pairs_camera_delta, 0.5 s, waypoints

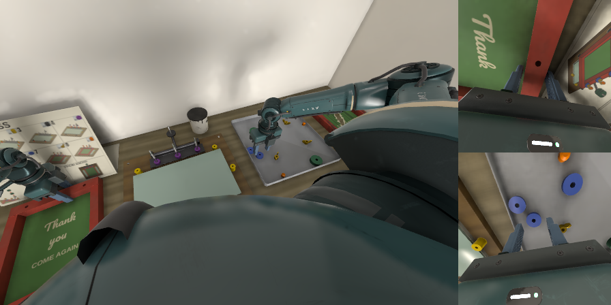R 139 -12 657, 1 59 80, 92 -31 22, 48. L -599 151 570, 0 61 79, -46 -70 55, 45. Base. Head -31 53. Camera 1366, 0 -60 -80

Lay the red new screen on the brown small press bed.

R: position x=+0 y=+0 z=+0 | L: position x=+1 y=+1 z=+2 rotation rx=+0.0 ry=+0.0 rz=+0.1 grip=-40 | base forward=+0 left=+0 turn_left=+0.0
